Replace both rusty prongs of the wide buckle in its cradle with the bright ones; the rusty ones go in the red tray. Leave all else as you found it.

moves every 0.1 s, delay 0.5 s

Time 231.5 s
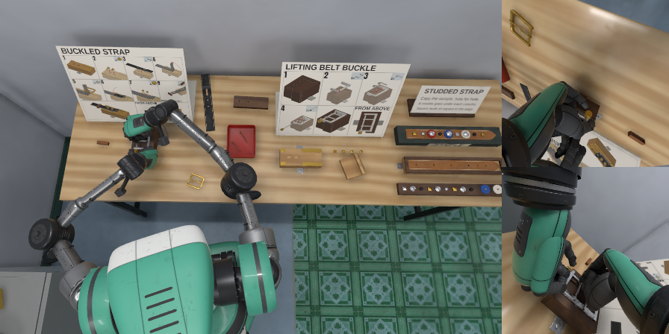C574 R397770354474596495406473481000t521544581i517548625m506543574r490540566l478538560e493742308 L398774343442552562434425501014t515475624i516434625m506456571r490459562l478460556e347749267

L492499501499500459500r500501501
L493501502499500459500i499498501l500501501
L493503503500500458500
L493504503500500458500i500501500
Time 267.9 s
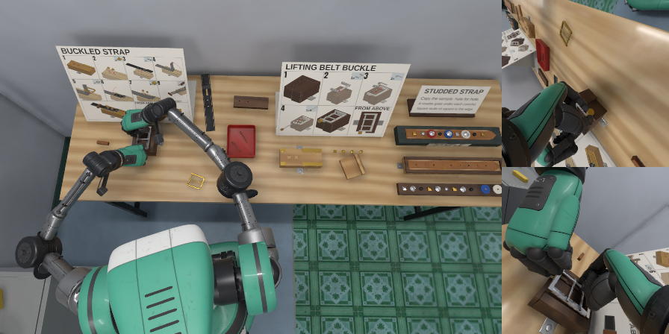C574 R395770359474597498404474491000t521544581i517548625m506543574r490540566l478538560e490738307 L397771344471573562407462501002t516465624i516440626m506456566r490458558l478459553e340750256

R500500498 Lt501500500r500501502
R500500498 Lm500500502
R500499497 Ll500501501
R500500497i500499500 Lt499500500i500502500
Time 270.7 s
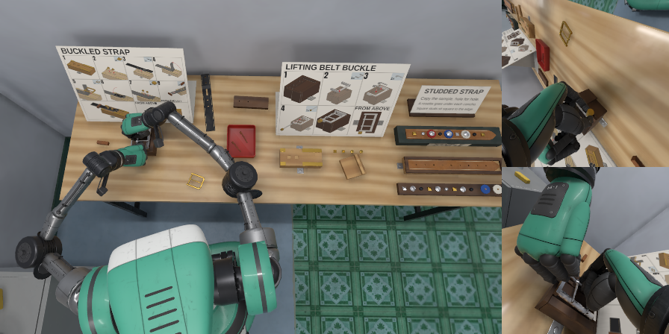C574 R395771356474597498404474491000t521543581i517548625m506543574r490540566l478538560e493741308 L397771344471573562407462501003t515466624i515440626m507456573r490460564l478461558e340750256

hold
hold
hold
hold
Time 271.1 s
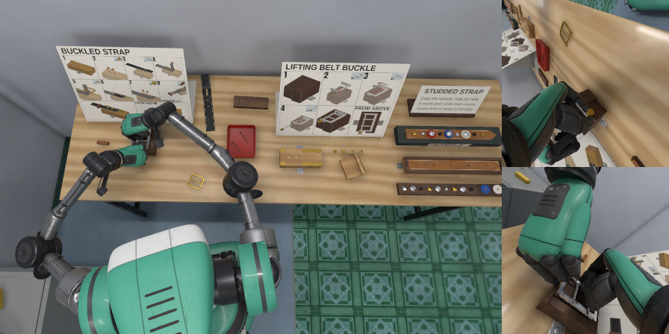C574 R395771355474597498404474491000t521544581i517549625m506543574r490540566l478538560e494741308 L397771344471573562407462501003t515466624i515440626m507456573r490460564l478461558e340750256

hold
R499499499
R500498500500499500500
R501495501500498500500
R502492501500496500500i500501500
R503490499500495500500i500499500
R503489499500494500500i500501500
R503489500500494500500i500501500
R502493500
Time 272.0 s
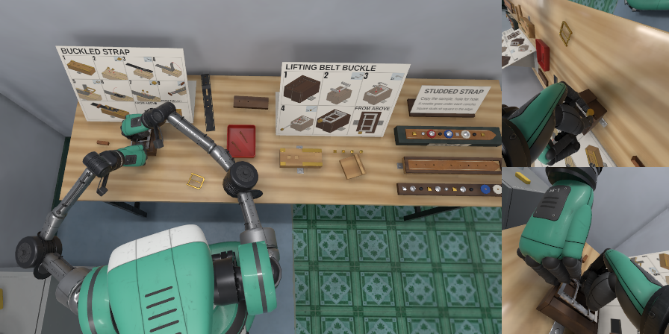C574 R395770355474597498404474490000t521544581i517549625m506543574r490540566l478538560e494740308 L397771344471573562407462501003t515466624i515440626m507456573r490460564l478461558e340750256

Ri500498500
hold
Ri500499500
Ri500501500
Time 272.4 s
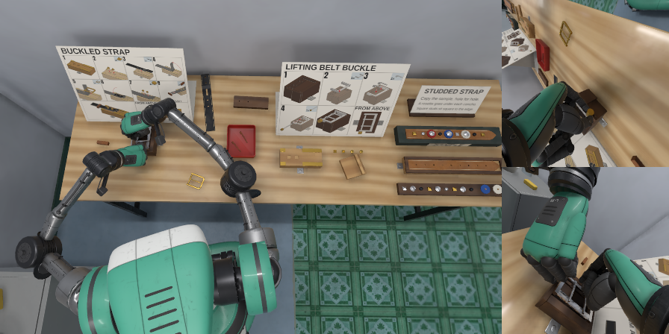C574 R396766355474597496405474483000t521544581i517548624m506543574r490540566l478538560e491738308 L397771344471573562407462501003t515466624i515440626m507456573r490460564l478461558e340750256

hold
hold
Ri500502501 L500501501
Ri500502501 L500502501
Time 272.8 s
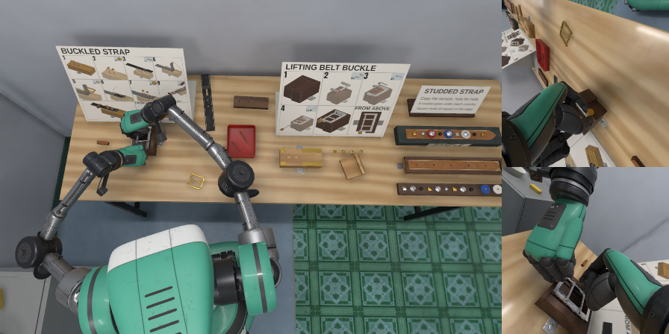C574 R397765355475597495405474481000t521544581i517546624m506543574r490540566l478538560e491737308 L397771344471573562407462501003t515466624i515440626m507456573r490460564l478461558e340750256

hold
Ri499501500 L500501500501500501500i500500499m500500502r500500502l501500501
L500501500
L500502500500500501500
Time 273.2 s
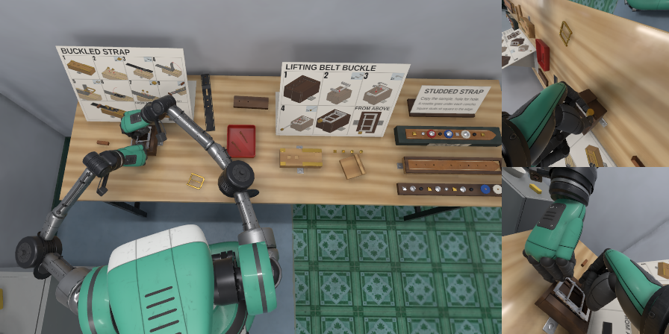C574 R397765355475597495405474481000t521543581i518545624m506543574r490540566l478538560e491737308 L397771344471573562407462501003t515466624i515440626m507456573r490460564l478461558e340750256

Ri500502501 L500502500500500501500i500501500
Ri500502501 L500502500500500502500
L500502500
L500502500
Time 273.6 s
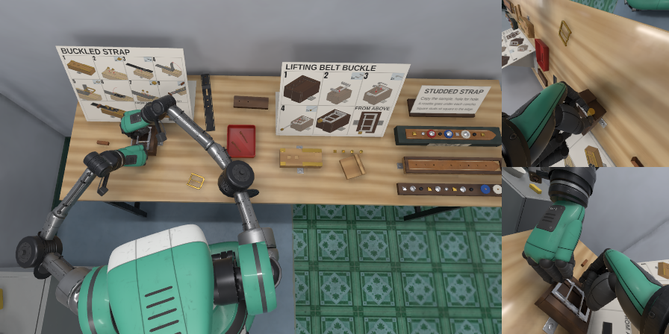C574 R397765355475597495405474481000t521544581i517546624m506543574r490540566l478538560e491737308 L397772344470572562408461501004t515466624i515439626m507456574r490460566l479461559e340750256

hold
hold
Lt501501500
hold
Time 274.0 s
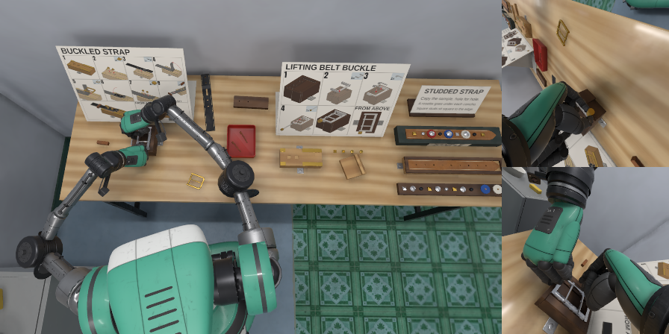C574 R397765355475597495405474481000t521544581i518547624m506543574r490540566l478538560e491737308 L397772344469572562408460501003t515466624i516440625m507456575r490460566l479461559e340750256

hold
R501505497
R503510495
R503511496 L500500501500500501500t500499500
R501508498
R500506499
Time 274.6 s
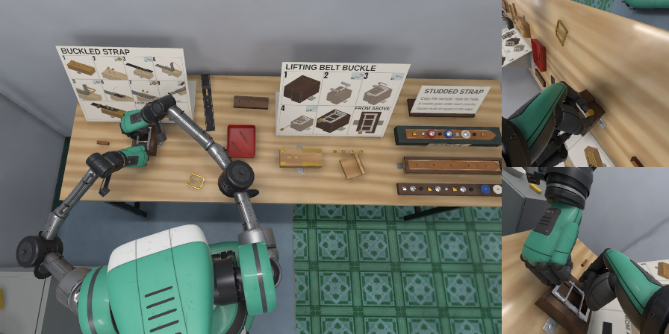C574 R397765355475597495405474481000t521544581i518547624m506543574r490540566l478538560e491737308 L397773344469572562408460501004t515467624i516440625m507456575r490460566l479461559e340750256

R500506500
R500506500
R500505500
R500504500i499501500
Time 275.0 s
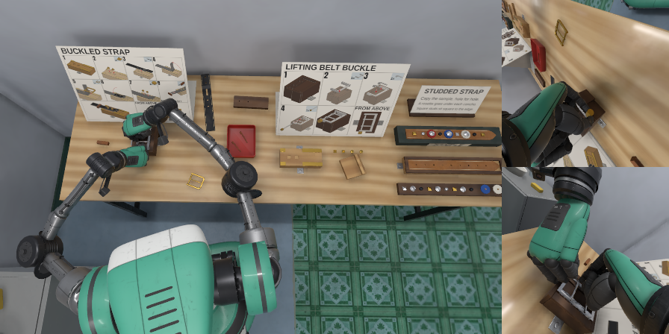C574 R398769354475597495405474481000t521544581i518547624m506543574r490540566l478538560e493740308 L397773344469572562409459501004t515467624i516440625m507456575r490460566l479461559e340750256

hold
hold
R501502501
Ri499502501 Lt500503500i500498500
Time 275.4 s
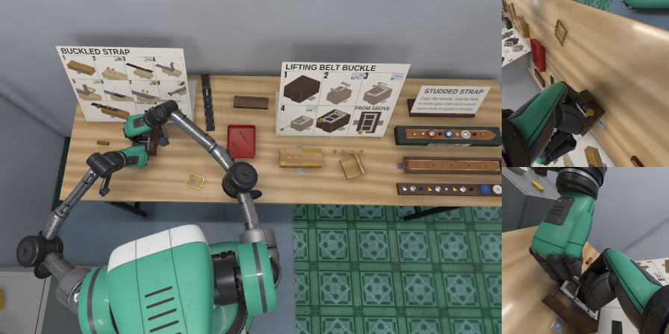C574 R397771353474597495405474481000t521544581i518548625m506543574r490540566l478538560e494741308 L397773344469572562409459501004t515467624i516439625m507456575r490460566l479461559e340750256

Lt500507500i500492500
Lt500507500i499491500
Li499490500
Ri499500500 Li499490500
Ri500499500 Li498490501
Li498490501
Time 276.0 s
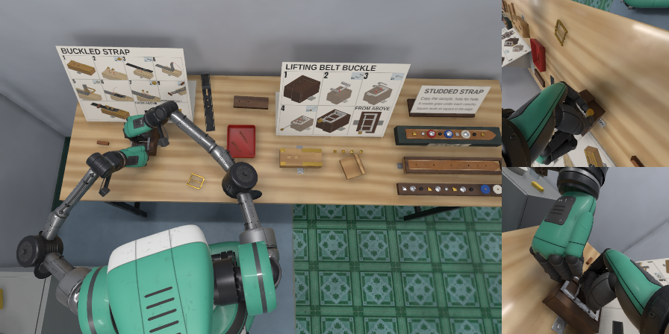C574 R397771353474597495405474481000t521544581i517548625m506543574r490540566l478538560e494741308 L397773344468572562409459501007t515470624i516439625m507456575r490460566l479461559e340750256

Li498490502
L502501501500500497500i498490502
L500501499499500485500i498489502
L498502497499500472500
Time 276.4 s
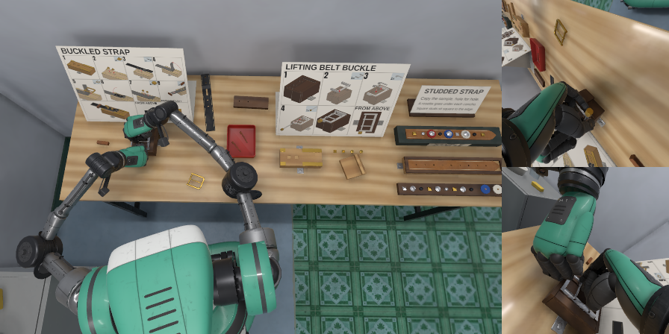C574 R397771353474597495405474481000t521544581i517548625m506543574r490540566l478538560e494742308 L396773344468572562409459501013t515474624i516435624m507456575r490460566l479461559e340750256

L497501497499500464500i497489501
L498499497500501462500
L497498499500500462500i498490501
L496500502500500462500
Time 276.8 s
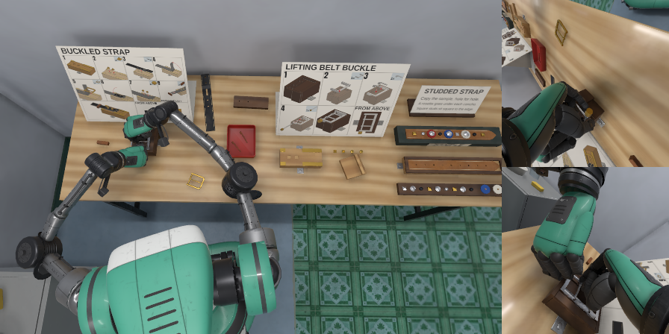C574 R397771353474597495405474481000t521544581i517548625m506543574r490540566l478538560e494742308 L396773343478576562404471501014t515474624i516434625m507456575r490460566l479461559e339751254

L494502503499499462500i500501500e505524483
L494503503499499462500i501507500e511530488
L494504503500500463500i501508500e518536492
L495504503500500465500e525542495
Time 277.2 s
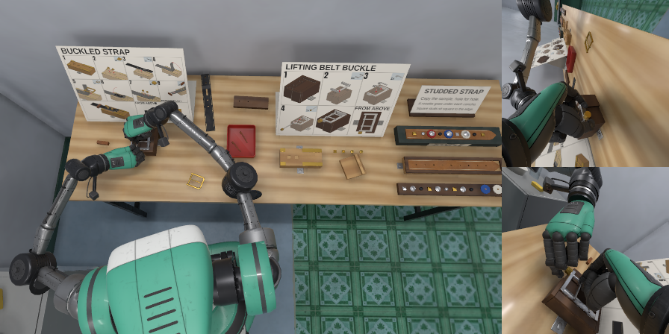C574 R398771353474597495405474481000t521544581i517548625m506543574r490540566l478538560e494742308 L396773342514578561401516502018t515474624i514426626m507456575r490460566l479461559e335755241

L496503502500499477500
hold
hold
hold
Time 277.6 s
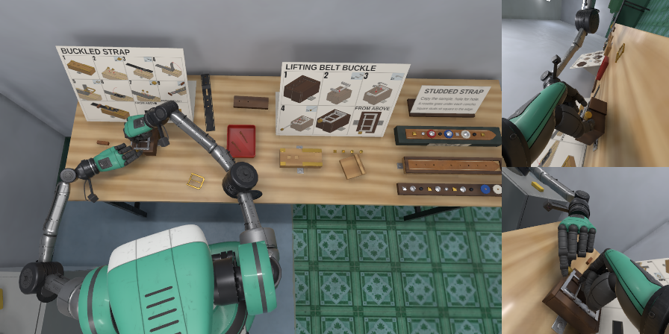C574 R398771353474597495405474481000t521544581i517549625m506543574r490540566l478538560e494742308 L395773343551561561422563501016t515474624i514429626m507456574r490460566l479461559e339767236

hold
Ri500499499 L499499501t500496500i501507500
Ri500498499 L498499502
Ri500499500 Lt500496500i501507499
